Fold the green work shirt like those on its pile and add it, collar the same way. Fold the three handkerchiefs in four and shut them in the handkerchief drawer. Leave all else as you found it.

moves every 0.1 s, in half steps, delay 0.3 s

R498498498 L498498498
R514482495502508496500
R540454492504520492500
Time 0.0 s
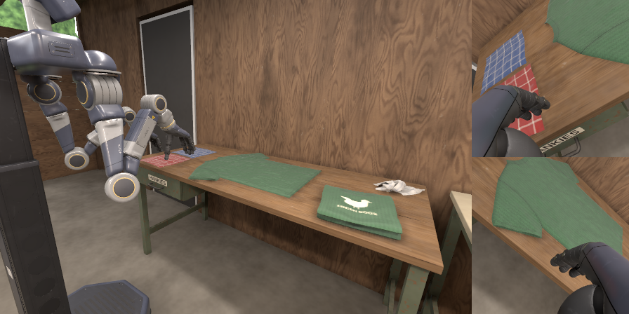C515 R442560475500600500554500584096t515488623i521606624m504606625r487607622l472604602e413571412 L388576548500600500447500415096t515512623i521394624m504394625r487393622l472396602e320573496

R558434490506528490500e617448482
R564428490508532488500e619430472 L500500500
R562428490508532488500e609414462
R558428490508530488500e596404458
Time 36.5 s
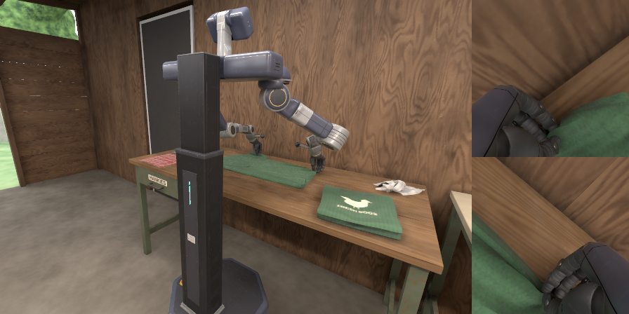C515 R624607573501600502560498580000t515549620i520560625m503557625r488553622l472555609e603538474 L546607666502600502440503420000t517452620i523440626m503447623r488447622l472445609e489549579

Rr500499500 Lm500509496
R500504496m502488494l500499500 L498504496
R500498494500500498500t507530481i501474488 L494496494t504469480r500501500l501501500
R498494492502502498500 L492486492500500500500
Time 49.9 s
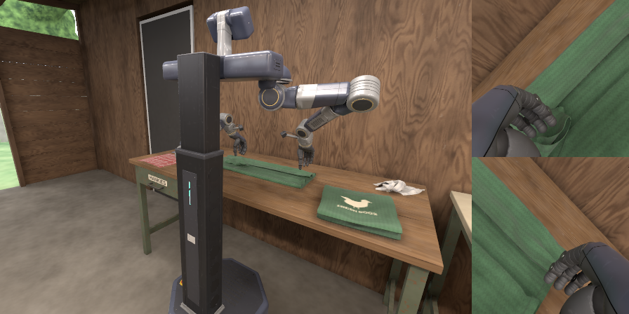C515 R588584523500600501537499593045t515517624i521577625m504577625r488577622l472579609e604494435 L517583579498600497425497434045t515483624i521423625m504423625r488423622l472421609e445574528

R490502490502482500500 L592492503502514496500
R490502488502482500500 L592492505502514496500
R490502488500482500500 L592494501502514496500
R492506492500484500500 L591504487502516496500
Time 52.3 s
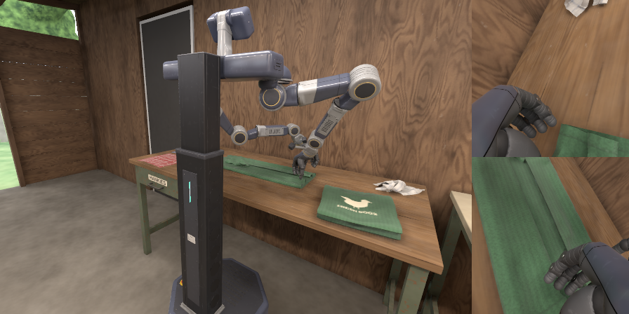C515 R584594518500600502486498599045t515517624i521577625m504577625r488577622l472579609e606487442 L611594557502600500401502486045t515483624i521423625m504423625r488423622l472421609e507551550

hold
R498510500 L496510500
R498522502 L498522502
R498528504 L498528502
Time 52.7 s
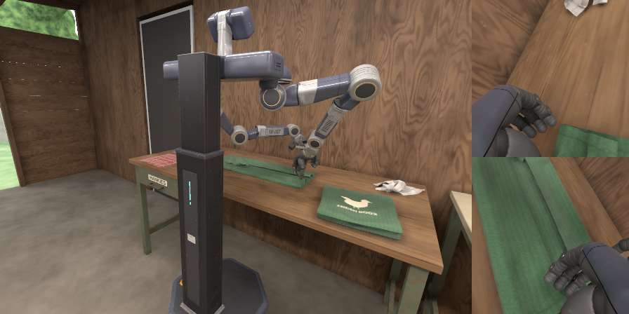C515 R584595518500600502486498599045t515517624i521577625m504577625r488577622l472579609e606487442 L611595557502600500401502486045t515483624i521423625m504423625r488423622l472421609e507551550

R498526504 L498526502
R498526502 L496526502
R496526502 L496526502
R498530502 L496528500
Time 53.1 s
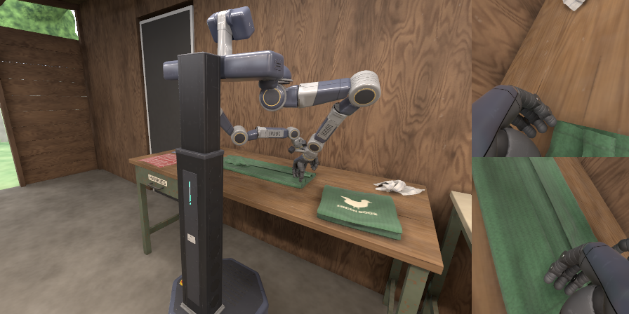C515 R584600519499600502486498599045t515517624i521577625m504577625r488577622l472579609e607493442 L611600558501600500401501486045t515483624i521423625m504423625r488423622l472421609e506551550

R498530500 L498528500
R498518500 L498518500
hold
hold
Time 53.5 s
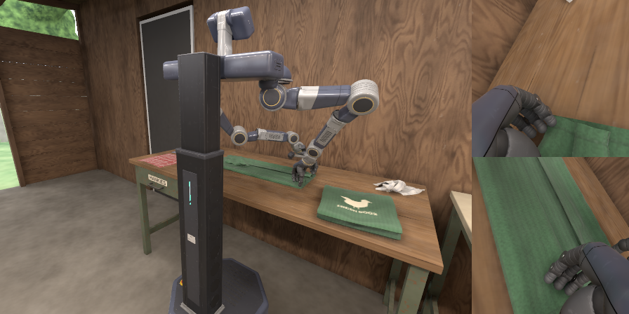C515 R584607519499600502486498599045t514517624i521577625m504577625r488577622l472579609e607500442 L611607558501600500401502486045t515483624i521424625m504424625r488423622l472421609e506551549

Rt502500501
Rm500500501 Li500499501
Rt501504500i500499500r500495500l500495500 Lt501496500i500501500r500506500l500505500
R498506502t502513498i500494499m500498499 L494508500t501487499i500505500m500502500
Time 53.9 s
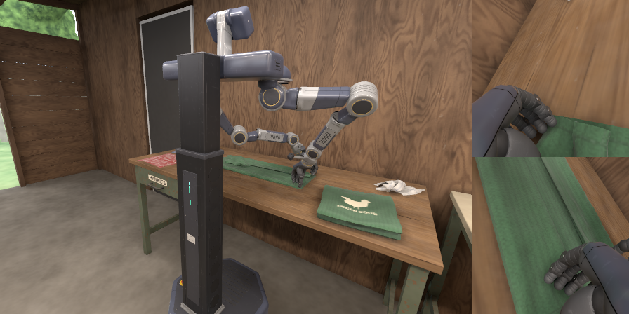C515 R584607519500600501486499599045t514517624i521576625m504577625r488577622l472579609e608500442 L611607558502600500401502486045t514484624i521424625m504423625r488423622l472421609e507551549

R498506504t503525494i500488498m500494498 L492508500t502475495i500511498m500506499
R498506506t504537488i499482496m501490497r500498500l500498500 L490508500t504464488i500519496m500510498r500502500l500502500
R498504506t504534486i499481495m501488498r500496500l500496500 L490506500t504465485i500521494m500512497r500504500l500504500
R498500504t502518493m500491499r500494500l500494500 L488504500t502482492i500514496m500510498r500506500l500507500
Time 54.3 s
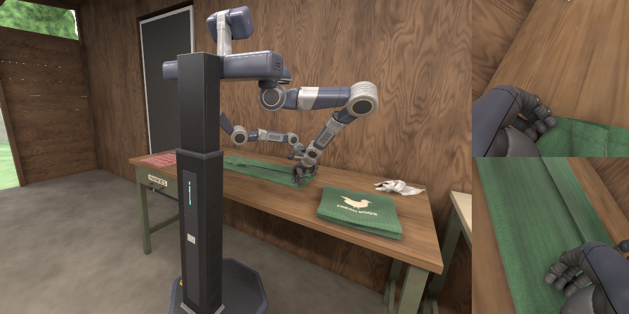C515 R584607519500600501486499599022t516534621i521568624m504573624r488572622l472574609e608500443 L611607558502600500401502486023t515467622i521431624m504427624r488428622l472426609e506551549

R498500504t501506499i500490498m500494500r500493500l500493500 L488502498t501495500i499508499m500505500r500507500l500507500
R498500504t500501501i500492499r500494500l500494500 L488502498t500500502i499506500r500506500l500506500
R498500504t499498502i500494499m500498500r500495500l500495500 L490504498t499503502i500505499r500505500l500505500
R498500506t499495503i500496500m500499501r500496500l500495500 L490506500t499505503i500505499m500502500r500504500l500505500
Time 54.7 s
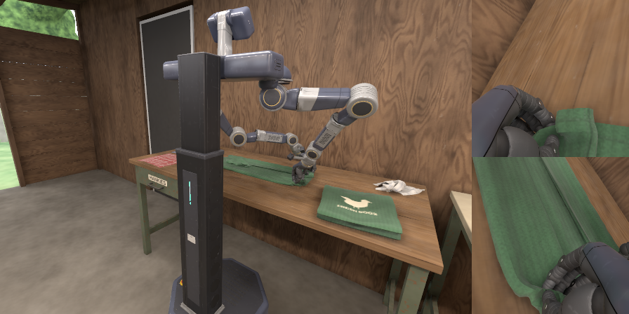C515 R584607521500600502486498599000t517549617i520562623m504563623r488566622l472568609e608501443 L610607558502600500401502486000t517452617i521438623m504436623r488434622l472432609e505553549

R498500506r500497500 L488506500m500502501r500503500
R498500504t500496502r500497500 L488504500i500503500
R498502504t500504499i500495499m500498500l500498500 L488504500t501494498i500506499m500503500r500502500
R496502506t501508498i500494499m500497500r500498500 L488506500t501489496i500508498m500504499r500502500l500501500
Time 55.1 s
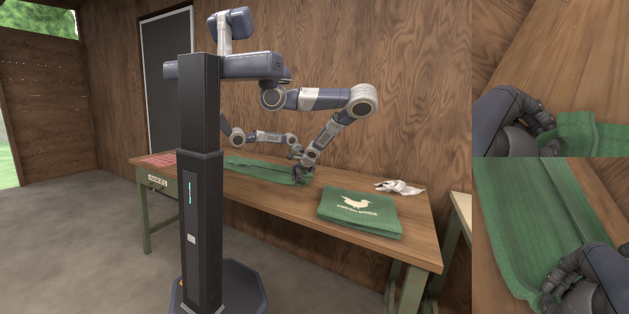C515 R584607522499600502486498599001t516544620i520559624m504561623r488561622l472562609e608501444 L609607558502600500401503486004t516457621i521440624m504438624r488440622l472438609e504554549

R498500506t502516493i500490496m500496499 L488506500t502481491i499513495m500507497r500502500l500502500
R498502506t503522489i500487494m500494498r500498500l501498500 L488506500t502480491i499514495r500502500
R498502506t504527484i499483492m500492497r500498500 L490506500t504472484i499519492m501509496l501502500
Rt504528483i499482492 L490506500t504470482i499521491m501510496r500502500
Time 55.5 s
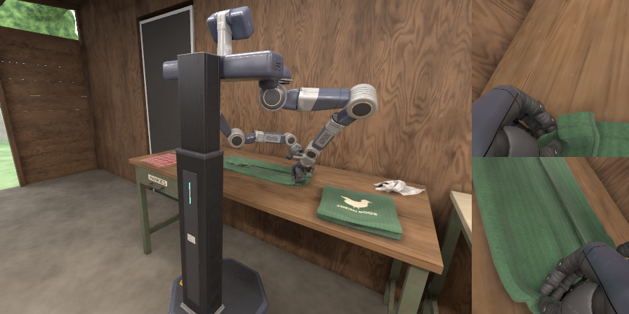C515 R583607523499600502486498599000t516544621i521557624m504558623r488558622l472560609e609502445 L608607558502600500401503486001t516456621i521441624m504440624r488442622l472440609e503555549

R498500502t504527484r500499500l500499500 L490506500t504471483l500502500
Rt503525486i499482493r500499500l500498500 Lt505473484i501521492m500509497
Rt502522488i497483494m500494498r500498500 Lt506474486i504520493r500502500
Rt503525486i497481493m501493498l500498500 Lt506472483i504522491m501510496l500501500
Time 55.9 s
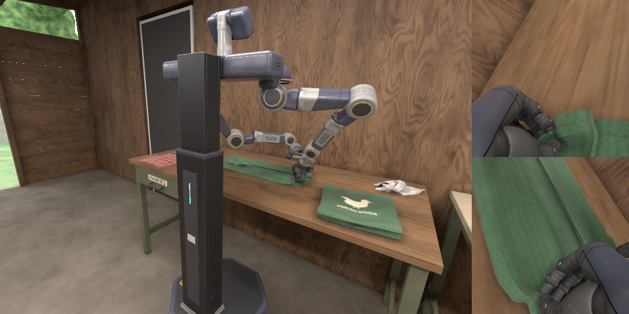C515 R583607524500600502486498599000t517547620i523558624m504556623r488556622l473558609e609502446 L607607557503600500401503486000t514455621i516440624m504441624r488444622l473442609e502556549

R498502500t504529482i498478490m501491497r500498500 Lt506468481i502524490m501511496l500502500
Rt505531481i498478490l500498500 Lt505467480i500525489m500512495r500502499
Rt505532480m500491496 Lt504467479
Ri499477489r500499500
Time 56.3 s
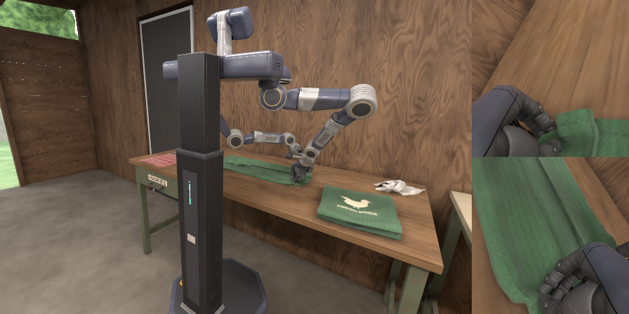C515 R583607524499600502486498599000t516546621i521557625m504555623r488554622l473556609e609502446 L607607558503600500401503486000t518456621i524441625m505441625r488445622l472444609e502556549

Rm501490496l500499500 Lt505467479
Ri499476489r500499500
Rr500499500 Ll500501500
Lr500502500
Rt505532479m500490495r500499500 Li500526489
